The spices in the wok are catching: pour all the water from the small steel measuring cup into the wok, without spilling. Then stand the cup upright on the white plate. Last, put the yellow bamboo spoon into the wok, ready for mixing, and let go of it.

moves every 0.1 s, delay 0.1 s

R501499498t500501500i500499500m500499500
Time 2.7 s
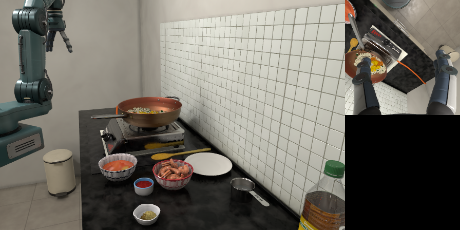C517 R379517536500600500410500543106t500437622i510562623m490562623e379492487

R502500498500501500500t500505500i500495500m500495500
R505501498500504501500
R510503497499508501500t500504500i500496500m500496500
R515506497498513501500t500503501i500498501m500498501
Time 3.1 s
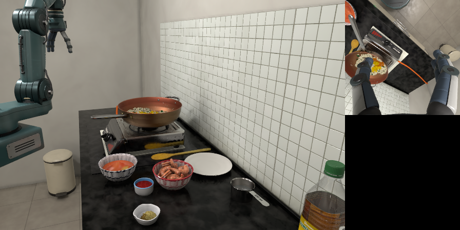C517 R381518536499600499412500548101t500441623i510557624m490557624e379492487

R521508497498518502500t500513503i500490502m500490502
R527510496497522503500t500503501i500497501m500497501
R532512495497526504500t500511502i500491502m500491502
R535514494497530505500t500495498i500505498m500505498
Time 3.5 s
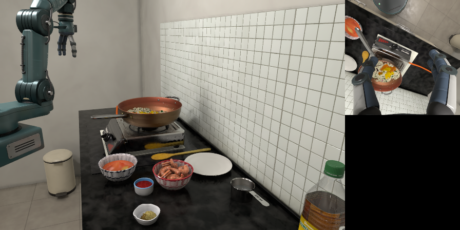C517 R392523535494600496432499573089t500448624i510552625m490552625e384493487

R538514494497531506500t500503500i500498500m500498500
R539514494497531506500t500494498i500505498m500505498
R540515494498532506500t500495499
R541515493498532507500t500495499
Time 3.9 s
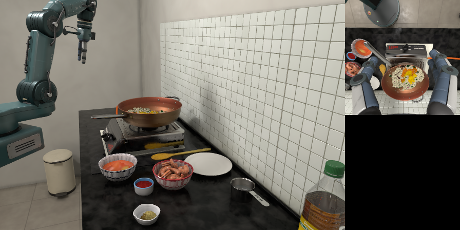C517 R408529533483598497473499596093t500446623i510554624m490554624e392494488

R542514491499531508500t500497499
R543514490500531508500
R543515489501531507500
R543515487502531507500
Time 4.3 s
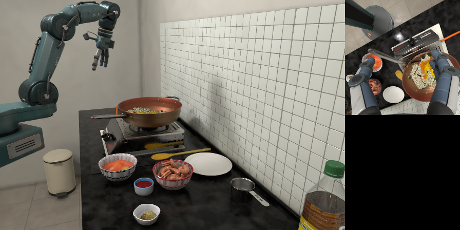C517 R429536530470595509525499597097t500444623i510555623m490555623e404497487

R543514486503531507500
R543514485504530507500
R543514483505530507500
R544514481506530506500
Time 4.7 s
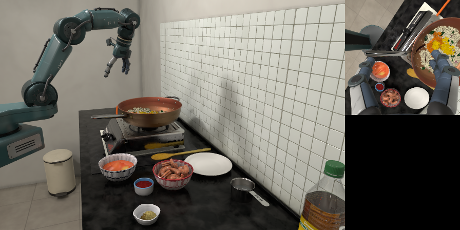C517 R446542525468591526561499579097t500444623i510555623m490555623e415500481

R544514479507530505500
R543514477507530505500
R543514475508530504500
R543514474508530503500
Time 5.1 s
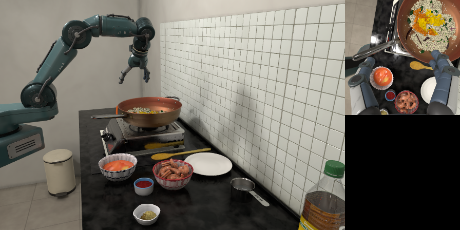C517 R465548516477585548590499545097t500443623i510555623m490555623e423502472

R542514472508530502500
R542514470509530501500
R542514467509530500500
R542514465509530499500
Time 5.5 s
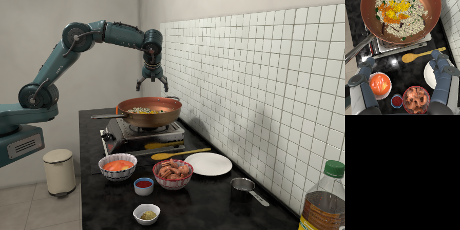C517 R485555504500577564600499501097t500443623i510555623m490555623e428504463

R541514463509530498500
R540514461509530497500
R540513458509530496500
R539514457508530495500
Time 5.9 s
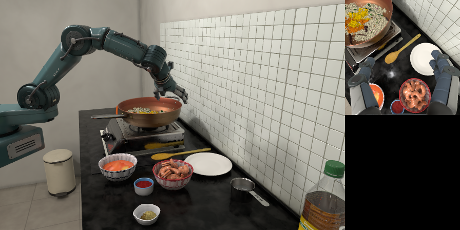C517 R504561487532567567591499458097t500443623i510555623m490555623e431507454

R538514455507530494500
R536514453507530493500
R535513452506529492500
R534513451505529492500
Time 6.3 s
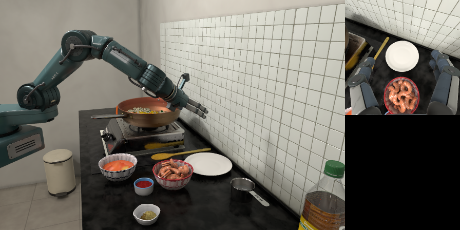C517 R523568464567555549560499420097t500443623i510555623m490555623e434511449

R531512452505527492500
R528511455504525492500
R523509462503521493500
R518507470502517494500
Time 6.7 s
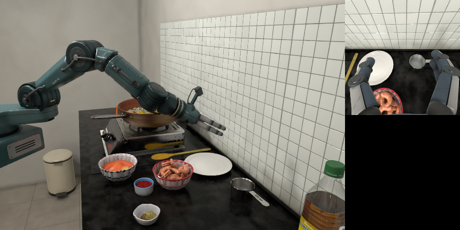C517 R534572446584547528532500405097t500443623i510555623m490555623e438518446

R513504479501513496500
R508502487500508497500
R504501494500504498500
R501500498
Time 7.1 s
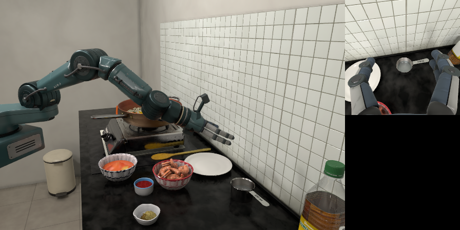C517 R539574440589543517519500402097t500443623i510555623m490555623e440523446

hold
hold
hold
hold
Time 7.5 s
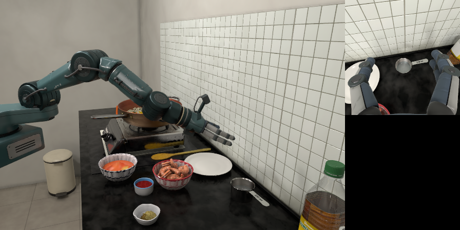C517 R539574439589542517519500402097t500443623i510555623m490555623e440523446

hold
R498498500
hold
R498498500
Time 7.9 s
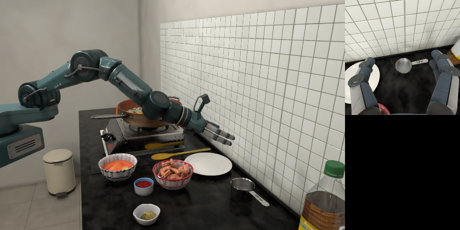C517 R539574439589542517519500402097t500443623i510555623m490555623e440523446

hold
hold
hold
R498503500e500502499
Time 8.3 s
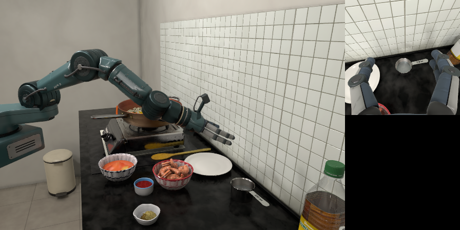C517 R539574439589542517519500402097t500443623i510555623m490555623e439523446

R498508500e501509499
R499514500e500515500
R499519501e501520500
R499524500e501523500
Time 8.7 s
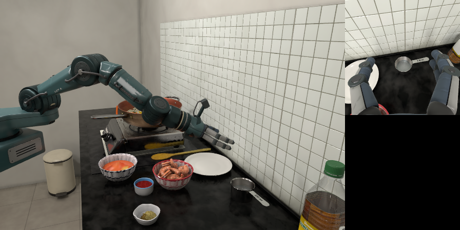C517 R539580439589542517519500402097t500443623i510555623m490555623e440529446

R499522500e501522500
R499519500e500520500
R498518500e500520500
R498518500e500519500
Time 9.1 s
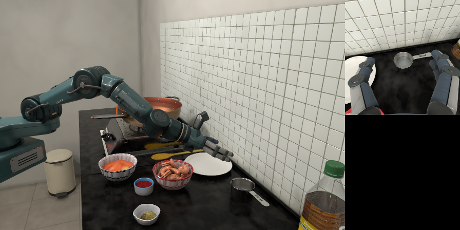C517 R539590439589542517519500402097t500443623i510555623m490555623e440538446

R499517500e500518500
R499517500e500518500
R499515500e500517500
R498515500e500516500
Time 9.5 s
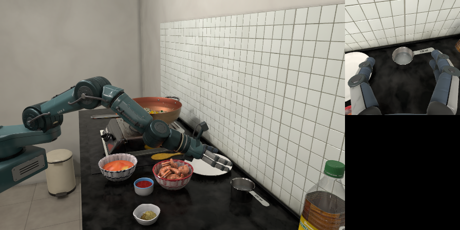C517 R539597439589542517519500402097t500443623i510555623m490555623e440545446

R498515500e500516500
R499514500e500516500
R499514500e500516500
R499514500e500515499
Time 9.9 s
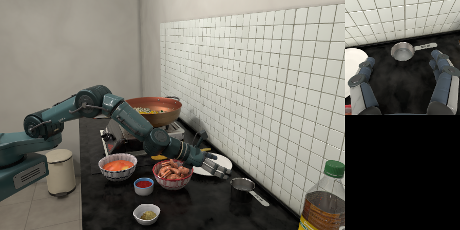C517 R539604439589542517519500402097t500443623i510555623m490555623e440552446

R498518500e500518499
R499520500e500520500
R499517500e500518500
R499515500e500517500
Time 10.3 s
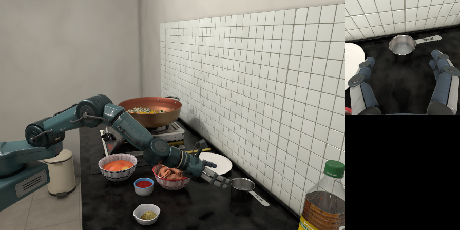C517 R539612440589542517519500402097t500443623i510555623m490555623e440560446

R498515500e500517500
R499515500e500517500
R499513500e499516500
R499508500e499511499
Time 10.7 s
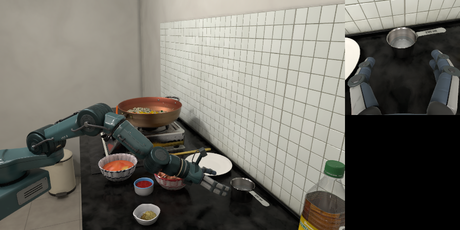C517 R539618440589542517519500402097t500443623i510555623m490555623e440567446

hold
hold
hold
hold
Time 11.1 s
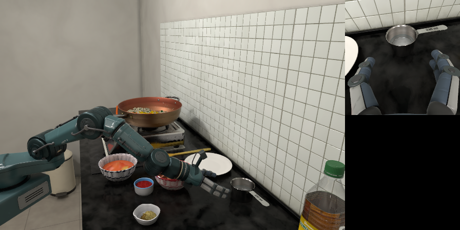C517 R539619440589542517519500402097t500443623i510555623m490555623e440568446

R502501501
R506503502
R512506503
R518508504t500503500i500497500m500497500
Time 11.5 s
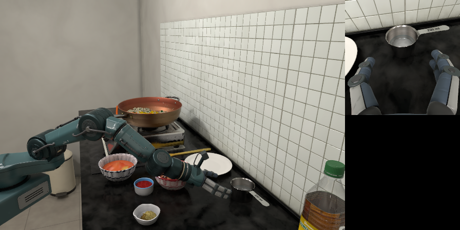C517 R542620440589542517519500402097t500443623i510555623m490555623e442570445

R522510505500501500500t500506501i500496501m500496501
R523510505t500502500i500498500m500498500
R521509505t500506501i500496501m500496501
R518508504t500499499i500500499m500500499
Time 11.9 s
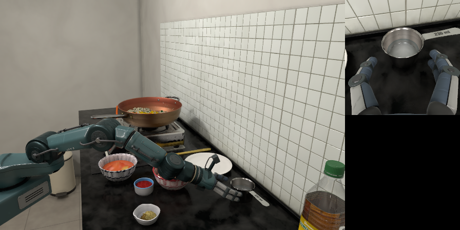C517 R552625443589543516518500402090t500448623i510552624m490552624e448580443

R515507503t500505501i500496501m500496501
R511505502t500497499i500502499m500502499
R507503502
R504501502
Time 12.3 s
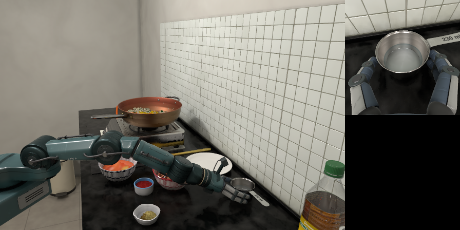C517 R558628444589543516518500402089t500448623i510552624m490552624e451589440

R501500501
hold
hold
Rt500506500i500496500m500496500
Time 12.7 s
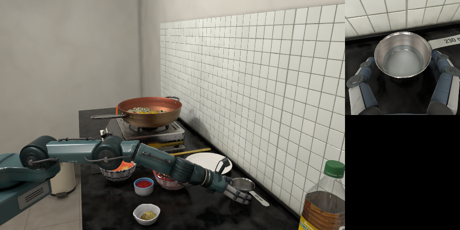C517 R558628444589543516518500402092t500446622i510553623m490553623e451591440

Ri500495500m500495500
Ri500495500m500495500
Ri500495500m500495500
Ri500495500m500495500
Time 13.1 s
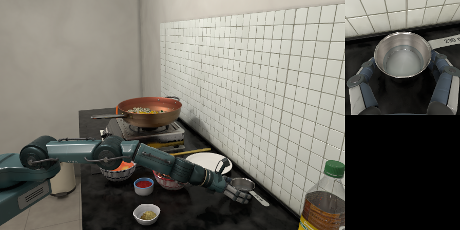C517 R558628444589543516518500402081t500452622i510547623m490547623e451591440

Rt500501500i500494500m500494500
Rt500502500i500494500m500494500
Rt500503500i500494500m500494500
Rt500504500i500500501m500495500
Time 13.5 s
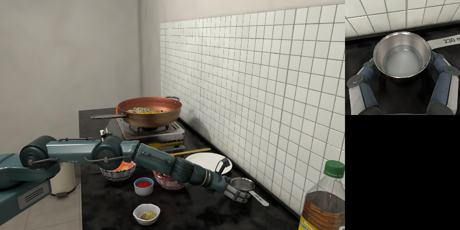C517 R558628444589543516518500402074t500454622i510542623m490541623e451591440

Rt500504500i500501500m500494500
Rt500499500m500499500
Rt500507500i500492500m500493500
Rt500516500i500486500m500487500
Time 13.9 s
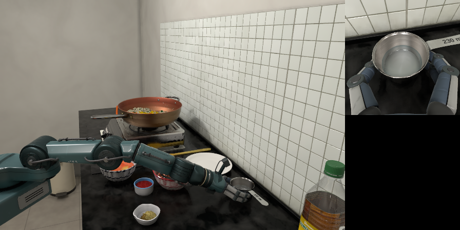C517 R558628444589543516518500402072t500454622i510542623m490540623e451591440

Rt500524499i500481499m500482499
hold
Rt500524497i500482498m500481498
hold
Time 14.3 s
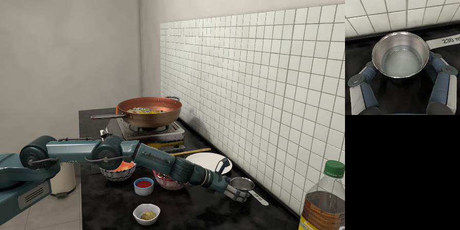C517 R558628444589543516518500402068t500456622i510540623m490538623e451591440

Ri500481498
hold
hold
hold
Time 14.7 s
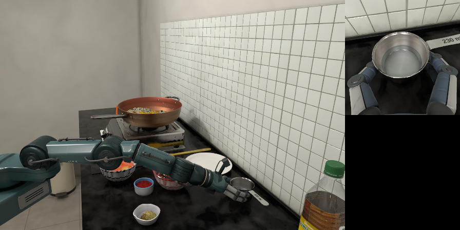C517 R558628444589543516518500402068t500457622i510540623m490538623e451591440

hold
R497499500
hold
hold
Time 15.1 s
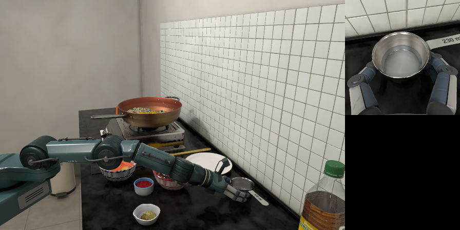C517 R558628444589543516518500402068t500457622i510540623m490538623e451590440

hold
R498497500
R497494500
R496489500
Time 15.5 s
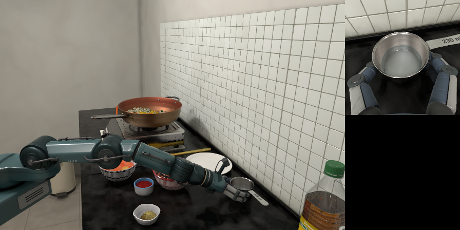C517 R558627444589543516518500402068t500457622i510540623m490538623e451589440

R495484501
R493477504500500499500
R491472507
R488467510
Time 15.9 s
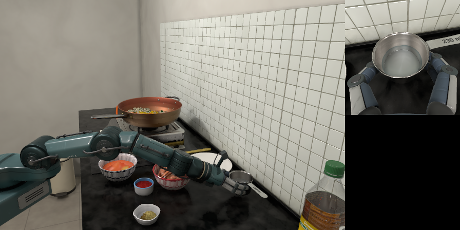C517 R556618445589542516518500402068t500457622i510540623m490538623e449580441

R486463513500499500500
R485460518500498500500
R484460522500497500500
R483462528500495500500
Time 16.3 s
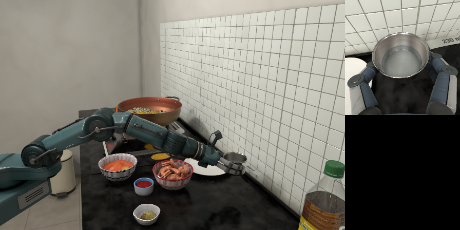C517 R550600454589542519521500402068t500457622i510540623m490538623e444565445

R482464532500494500500
R481466534500492500500
R480468536500491500500
R480470537500490500500
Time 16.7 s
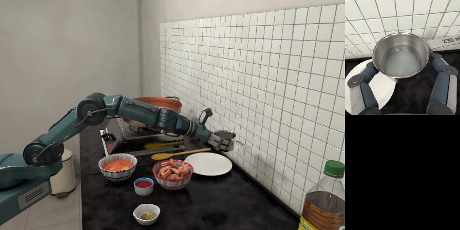C517 R543588467586542528531500405068t500457622i510540623m490538623e436556451

R481471539500489500500
R481472539500488500500
R480473539500488500500
R478476538500488499500
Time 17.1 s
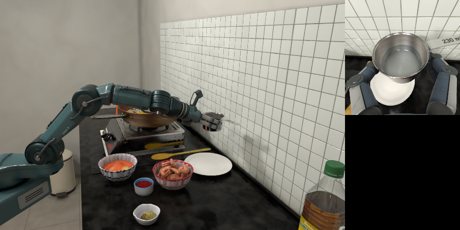C517 R535576484580542542546500411068t500457622i510540623m490538623e431551456

R476480539500488499500
R474484538500488500500
R473488538500488500500
R471493537500488500500
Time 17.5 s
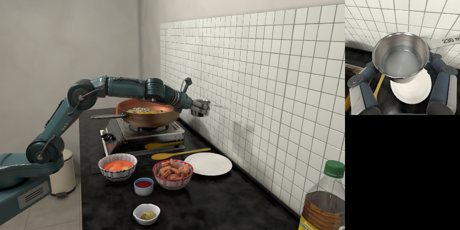C517 R522569503571542557563500422068t500457622i510540623m490538623e426547460

R469496536500488500500
R468498535500489500500
R467500536500488500500
R467501536500488500500e490496504
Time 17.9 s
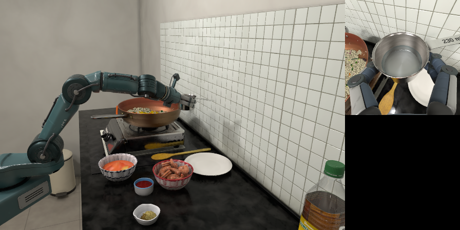C517 R510569517561542567574499433068t500457622i510540623m490538623e420544464

R467501535500488500500
R467500535500488500500
R467500536500488500500
R468500536500489500500
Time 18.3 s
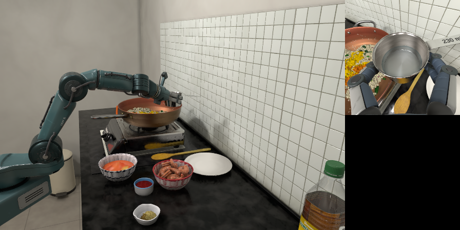C517 R496570533549542576585499447068t500457622i510540623m490538623e416543466

R469500534500489500500
R472501530500490500500
R475500525501491500500
R480499520501493500500
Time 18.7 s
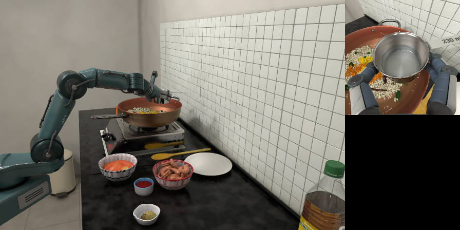C517 R485571546537542583591500459068t500457622i510540623m490538623e414543470

R484499516500495500500
R489499511500496500500
R493499506
R497499502
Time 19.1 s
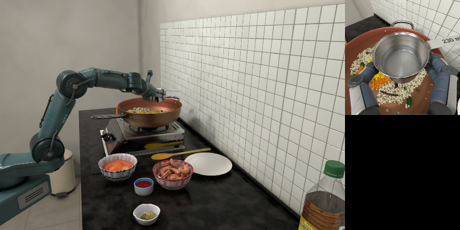C517 R479571552532542585594500465068t500457622i510540623m490538623e413543472

hold
R499499499
hold
hold
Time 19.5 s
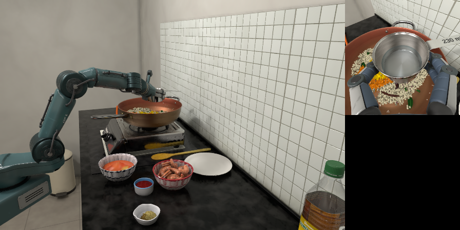C517 R480571552532542585594500465068t500457622i510540623m490538623e413543473

hold
hold
R500499498
hold
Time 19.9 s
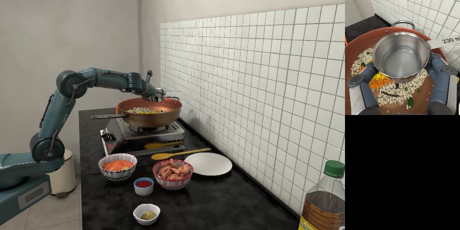C517 R480571552532542585594500465068t500457622i510540623m490538623e413543472

R499499499
hold
hold
R499499499499500499500
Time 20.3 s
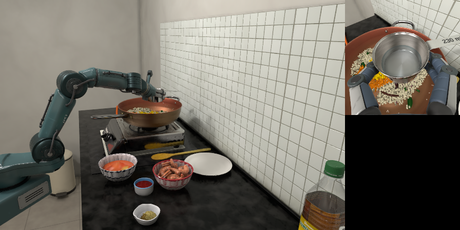C517 R480571552532542585594500465068t500457622i510540623m490538623e413543473

R499498499497500497500
R499498499495500495500
R499499499492500494500
R500499498489500492500
